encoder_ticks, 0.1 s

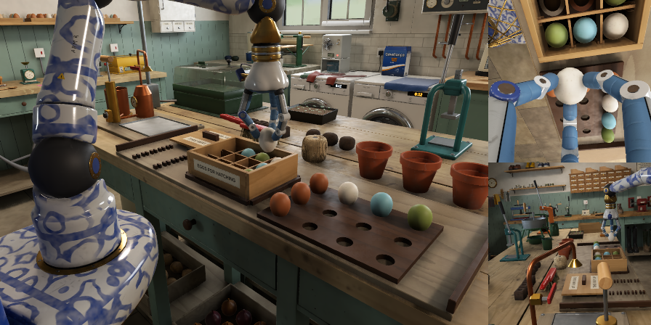R joints -27 24 -82 102 24 75 -5, 371 -247 172, 0 -2 -100, 56 -83 2, 33, tips 0 -23 146, 22 13 146, -22 13 147. Torso joints 484. Base. Camera -300 -538 386, 83 43 -36, 46 -89 -2
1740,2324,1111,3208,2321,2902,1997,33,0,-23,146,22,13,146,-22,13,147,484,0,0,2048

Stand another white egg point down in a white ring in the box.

1550,2344,999,3263,2344,2911,2159,18,0,-18,145,16,10,144,-15,9,144,483,0,0,2048
